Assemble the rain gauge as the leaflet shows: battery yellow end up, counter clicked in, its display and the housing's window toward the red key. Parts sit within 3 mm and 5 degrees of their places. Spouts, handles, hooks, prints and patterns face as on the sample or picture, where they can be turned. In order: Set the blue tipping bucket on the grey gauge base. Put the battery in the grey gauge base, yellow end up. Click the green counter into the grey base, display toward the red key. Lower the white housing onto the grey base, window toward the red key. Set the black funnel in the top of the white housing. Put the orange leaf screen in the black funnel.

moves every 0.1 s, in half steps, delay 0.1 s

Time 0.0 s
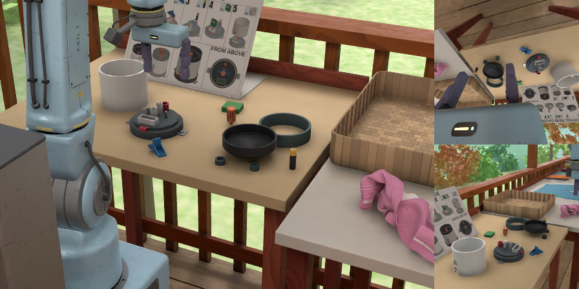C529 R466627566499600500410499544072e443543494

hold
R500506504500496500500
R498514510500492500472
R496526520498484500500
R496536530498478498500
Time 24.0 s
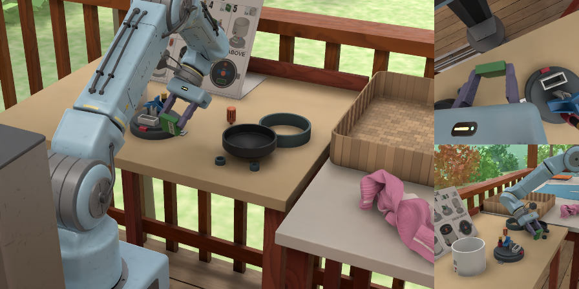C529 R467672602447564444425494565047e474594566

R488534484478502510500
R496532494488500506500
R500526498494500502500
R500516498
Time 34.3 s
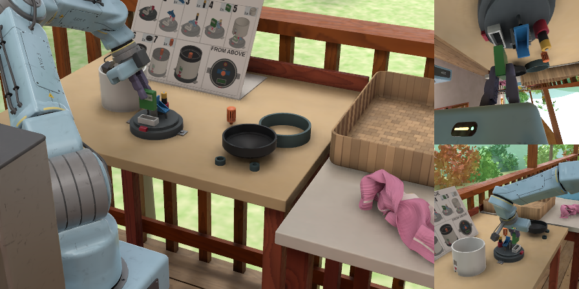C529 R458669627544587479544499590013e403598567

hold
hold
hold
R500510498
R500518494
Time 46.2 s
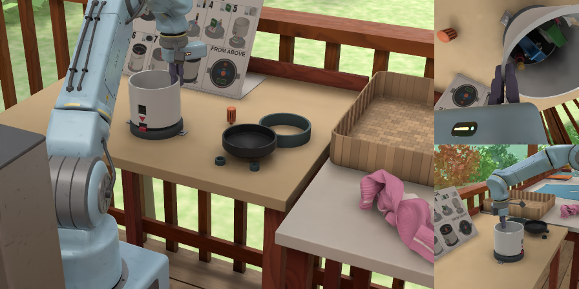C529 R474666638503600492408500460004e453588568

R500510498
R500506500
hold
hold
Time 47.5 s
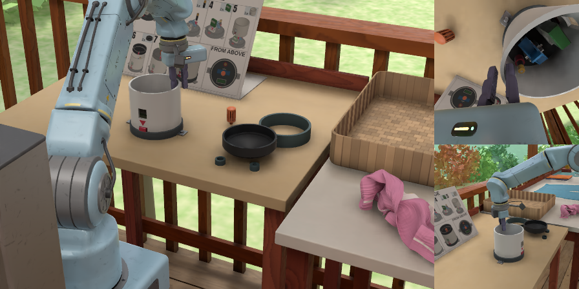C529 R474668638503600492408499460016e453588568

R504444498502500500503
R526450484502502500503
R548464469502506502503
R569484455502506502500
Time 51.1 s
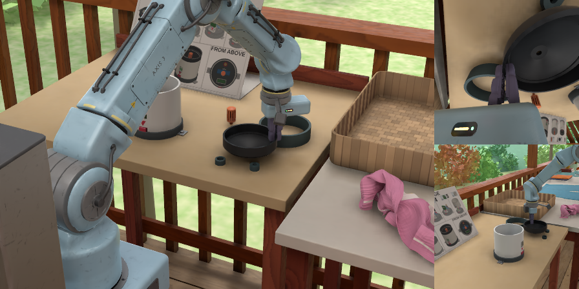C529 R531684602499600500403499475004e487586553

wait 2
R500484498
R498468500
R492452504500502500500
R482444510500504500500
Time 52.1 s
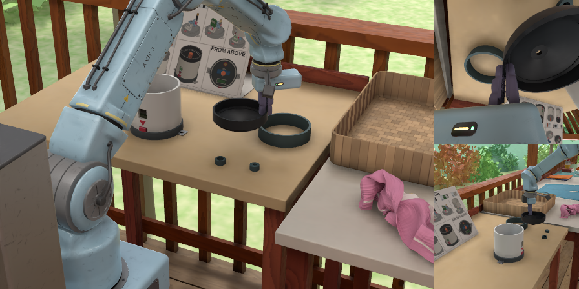C529 R524667606499600500402499479004e479577550

R425446543500506500500
R421450543500506500500e446488509
R417454547500506500500e448492513
R415460549500506502500e454496513
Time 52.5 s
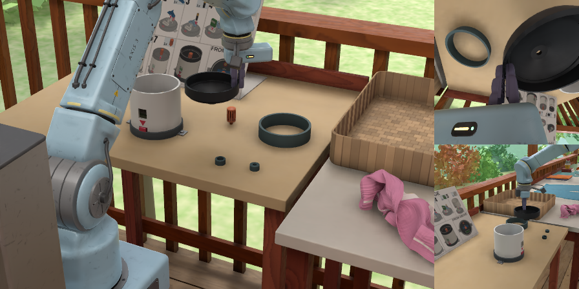C529 R508655615500600500401500484004e468573551

R417466547500506502500
R413472549500506500500
R417486547500506500500
R421500545500508500500
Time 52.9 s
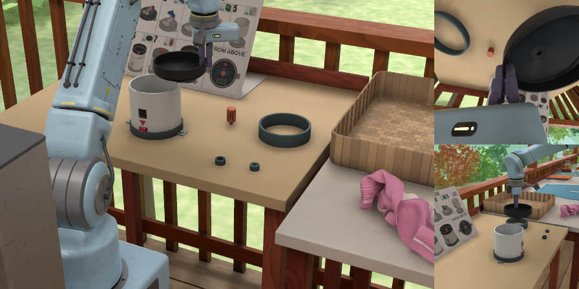C529 R489648626499600500401499489004e458573554

R442520535500508500500
R462536522
R484538510500502502500
R496528502
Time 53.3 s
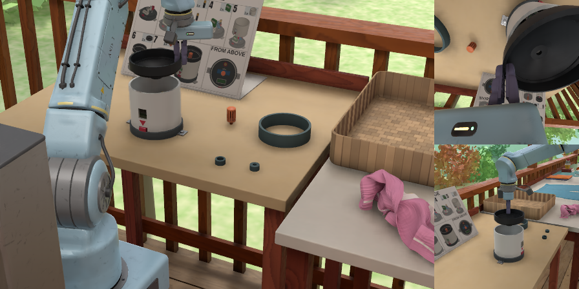C529 R476651633500600500400500493004e452577559

R500514500
hold
hold
hold
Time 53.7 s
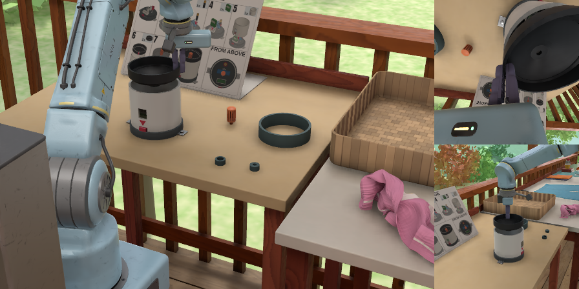C529 R475655634499600500400499494004e452578560

R500508498500502500500
R500514496
R500516498500502500500
R500514500
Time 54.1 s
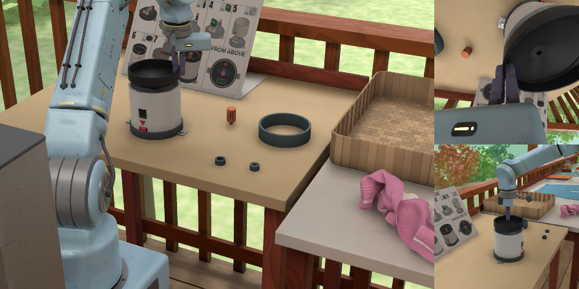C529 R475657633499600500400499495004e452578560

R500512500
R500512500
R500512500
R500512500
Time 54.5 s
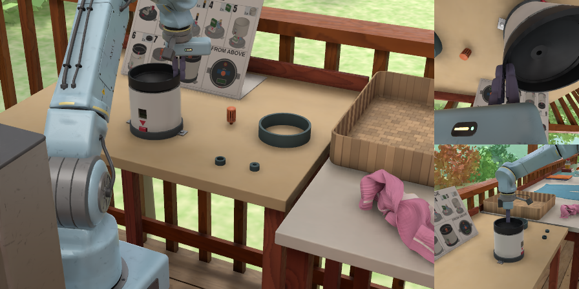C529 R475660633499600500400499495004e452579561

R500506500
hold
hold
R500500500500500500510
R500500500500500500509
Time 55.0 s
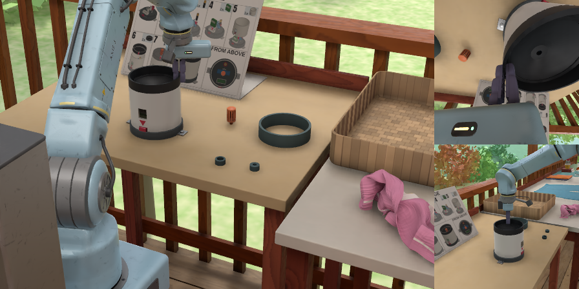C529 R475661633499600500400499495004e452579562

hold
hold
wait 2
R496486500
R496470500500500500522
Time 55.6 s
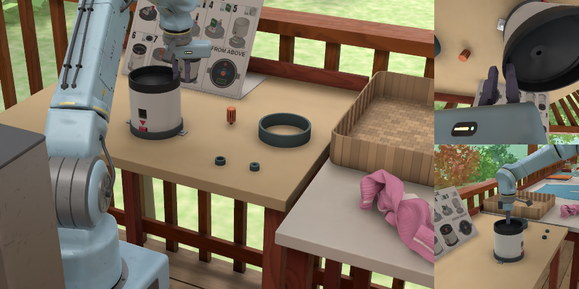C529 R475661633499600500400499495015e452579562

R500450500
R512444500
R540462505
R568492509
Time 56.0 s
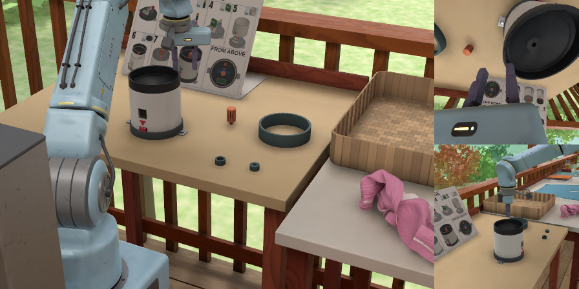C529 R476652633499600500400499495037e452577559

R584532513
R582560511
R576578511
R564580509
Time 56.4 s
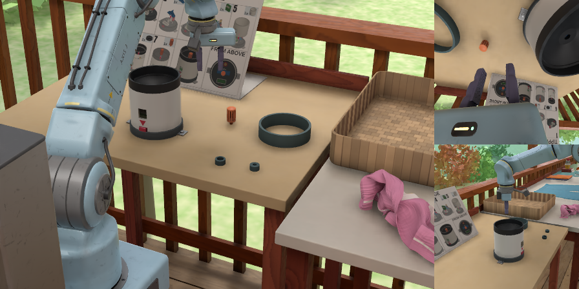C529 R492657636499600500400499495037e461584563

R544574507
R530564504
R516548502
R508534500
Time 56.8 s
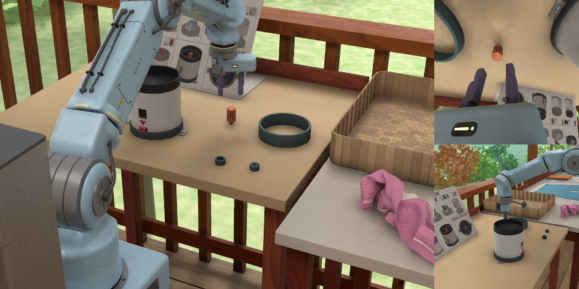C529 R503673637499600500400499495037e469595568

R504516500
hold
R500500500
hold
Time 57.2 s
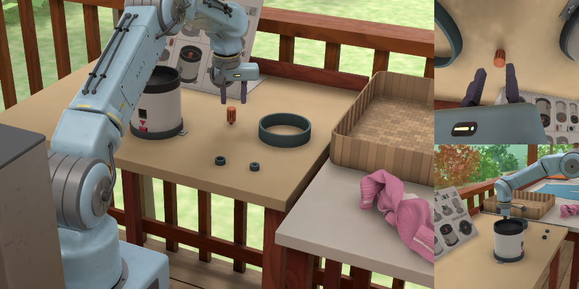C529 R504677637499600500400499495037e470597569

R500502500
R500514502
R500526504
R500532502
R502530500
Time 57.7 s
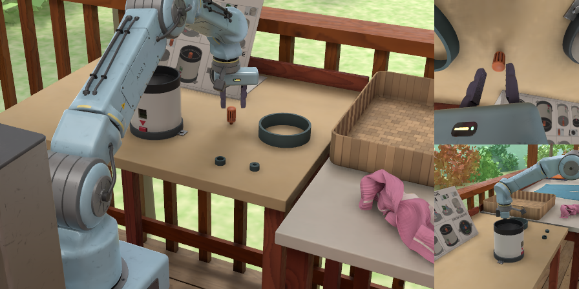C529 R504681638499600500400499495037e470599570

R504526500
R504518502e496512506
R502506500
hold
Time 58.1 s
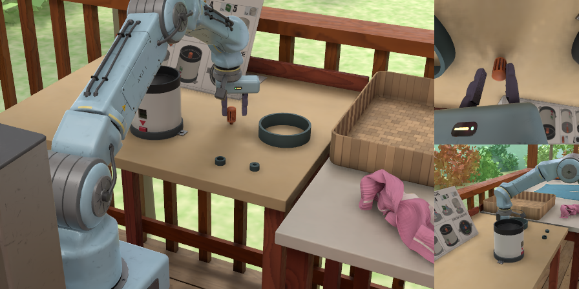C529 R505686638499600500400499495037e471602571

hold
R500500500500500498482
hold
hold
hold
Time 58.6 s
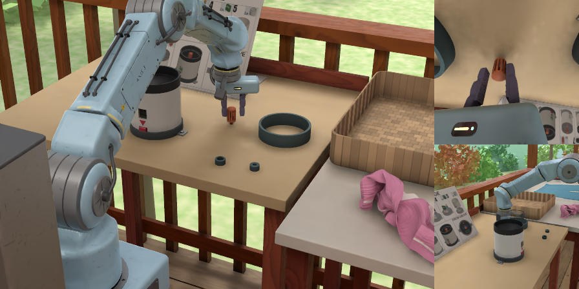C529 R505686638500600500400500495026e470602571

R500500500500500500495
hold
hold
R500486500
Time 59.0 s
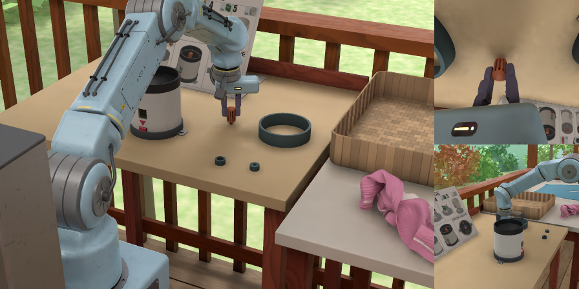C529 R505686638500600500400500495021e470602571

R498470500
R496454500
R492442500
R480428498
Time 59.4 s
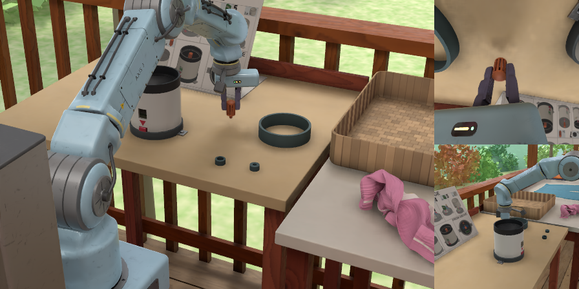C529 R504680638500600500400500495021e469599570

R468418496
R456416495
R446418493
R432422491
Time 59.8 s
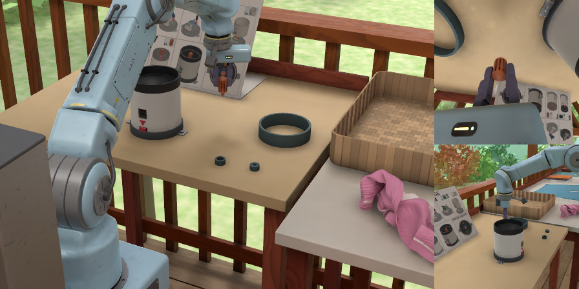C529 R498663637500600500400500495021e464589566

R428432491
R420438491500502502500
R414450489
R410468489
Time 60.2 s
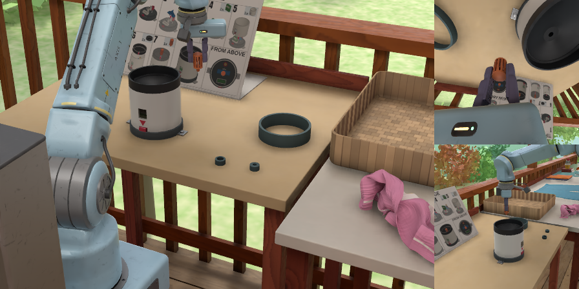C529 R482648635500600500400500496021e455578560

R410486491
R422516491
R440542493
R462554496
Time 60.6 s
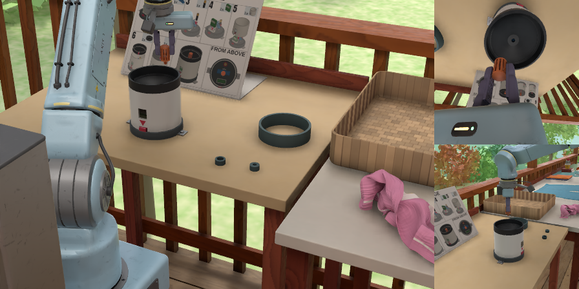C529 R464645633500600500400500496021e445573556

R482554498
R494544500
R500532500
R500516498
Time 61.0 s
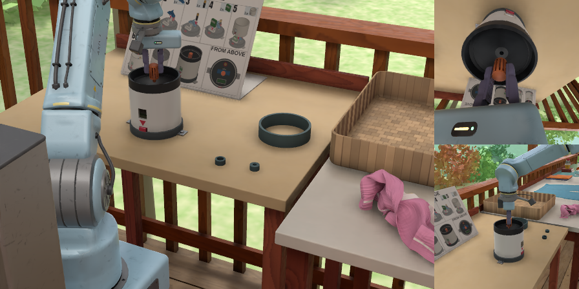C529 R458656632499600500400499496021e443575558

hold
hold
R502506502
R504512504
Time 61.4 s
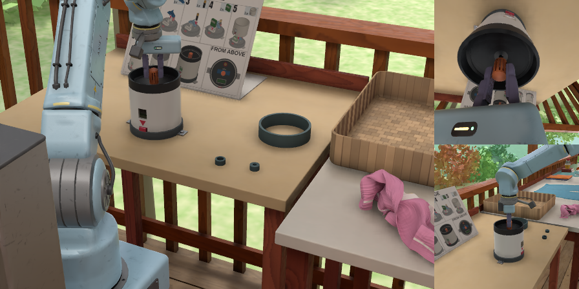C529 R458658632499600500400499496021e443575559

R502514504
R500512502
R500512500
R500512500
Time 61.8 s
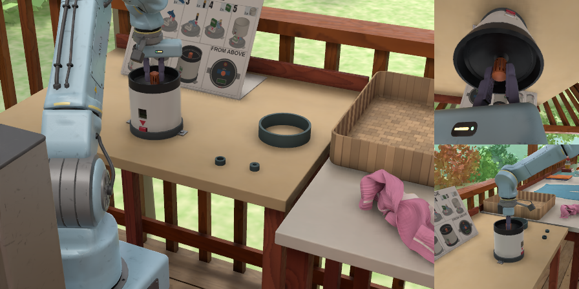C529 R459661633499600500400499496021e443576560

R500512500
R498512500
hold
R500502500
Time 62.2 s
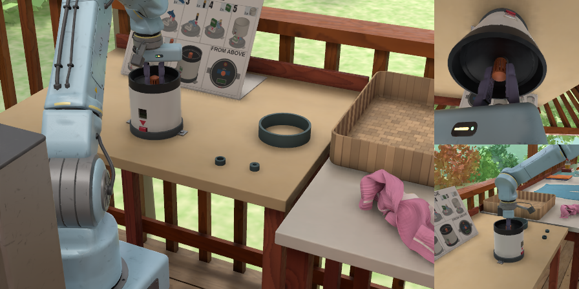C529 R458663633499600500400499496021e443577561

hold
hold
R500500500500500502510
R500500500500500502508
hold
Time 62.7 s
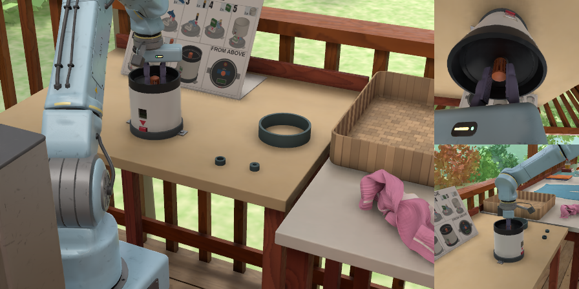C529 R459663633498600500400498496029e443577561

hold
hold
hold
R496488500
R494476498
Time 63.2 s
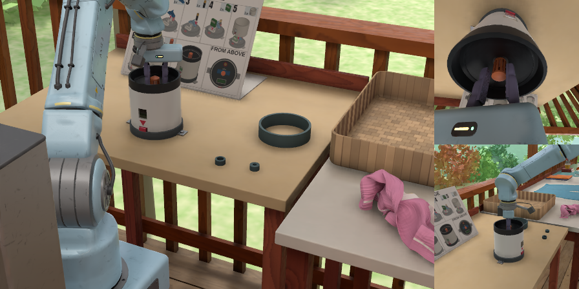C529 R458663633498600500400498496029e444577561

R496460498
R500450498500500500540
R498440484500500500540e488472472
R496434466500500500540
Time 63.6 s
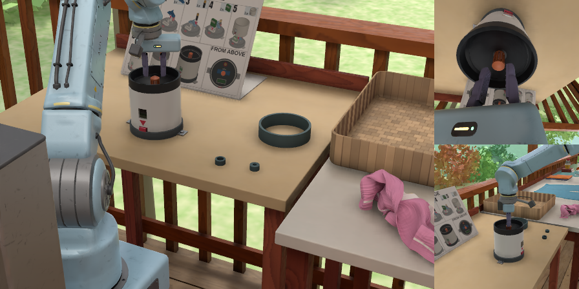C529 R458656632498600500400498496031e443574558

R495444448500500500531
R495456438
R495470440
R497482448
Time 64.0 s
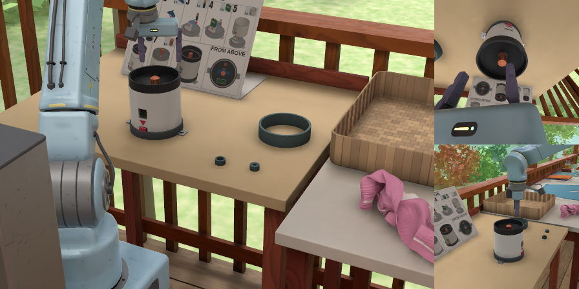C529 R457643622498600500400499496072e441565547

R498494462
R498498474
R498500486
hold
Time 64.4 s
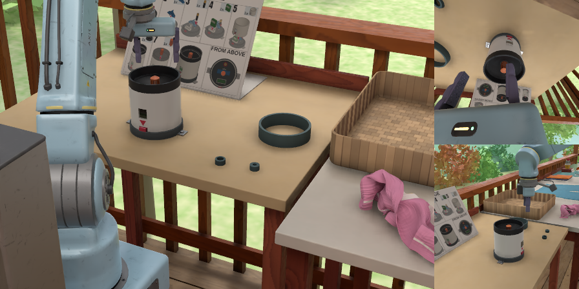C529 R456641613499600501400499496072e440559539

hold
hold
hold
hold
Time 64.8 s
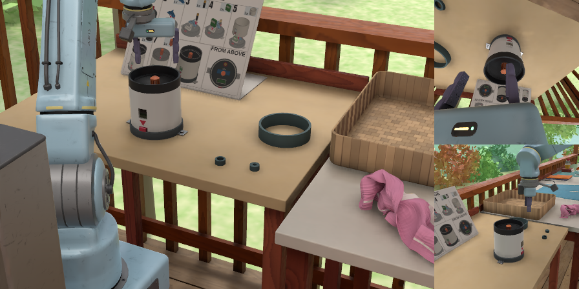C529 R456641613499600500400499496072e440559539

hold
hold
hold
hold
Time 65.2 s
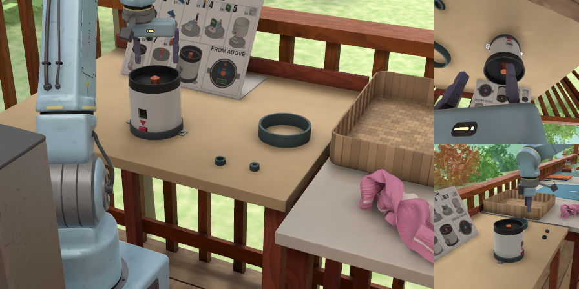C529 R456641613499600500400499496072e440559539

done
